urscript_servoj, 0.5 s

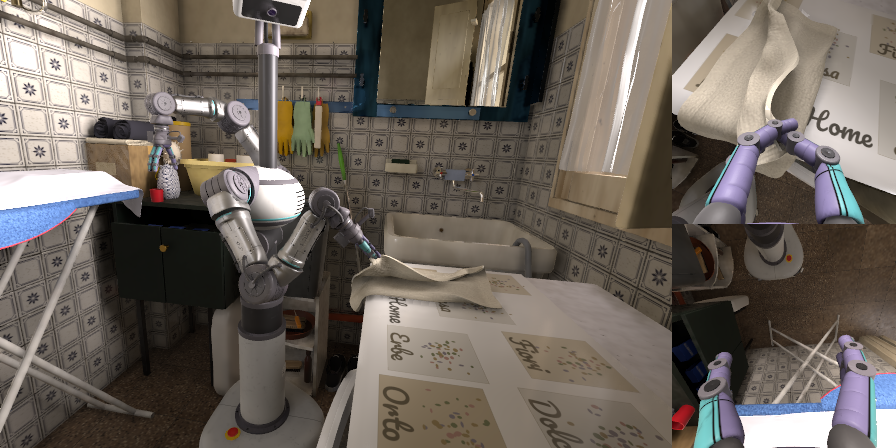R joints 151 -7 60 71 -22 -87 -31, 271 53 244, 0 0 -100, 0 100 0, 83, tips 0 -50 96, 8 49 97, -8 49 97. L joints -29 21 -1 126 -33 107 -94, -348 203 85, -68 -18 -71, -27 96 1, 0, tips 0 -2 92, 8 5 93, -8 -8 97. Torso joints 273. Camera -350 893 316, 13 -96 -23, -99 -15 5
servoj([2.6274, -0.1271, 1.0444, 1.2469, -0.3807, -1.5201, -0.5461]) # right
rq_move(0) # right
set_thumb([0.000, -0.050, 0.096]) # right
set_index([0.008, 0.049, 0.097]) # right
set_middle([-0.008, 0.049, 0.097]) # right
servoj([-0.5063, 0.3675, -0.0155, 2.2010, -0.5675, 1.8616, -1.6432]) # left
rq_move(255) # left
set_thumb([0.000, -0.002, 0.092]) # left
set_index([0.008, 0.005, 0.093]) # left
set_middle([-0.008, -0.008, 0.097]) # left
set_torso([0.273])

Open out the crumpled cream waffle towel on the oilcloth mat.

servoj([-0.5393, 0.2331, 0.3756, 2.3656, -0.0412, 1.9813, -1.9103]) # left
set_thumb([0.000, -0.004, 0.091]) # left
set_middle([-0.008, 0.001, 0.093]) # left
